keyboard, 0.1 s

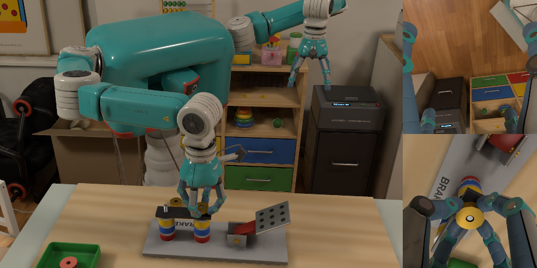R -9 578 704, -1 100 0, -37 0 -93, 24, tips 0 -18 122, 19 0 123, 0 19 122, -18 0 123. L 311 502 1195, 0 100 0, -86 0 -52, 126, tips 0 73 123, 73 0 123, 0 -73 123, -73 0 123. Camera 684, -1 50 87, 100 2 0

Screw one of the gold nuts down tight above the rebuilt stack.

R> e12 x15
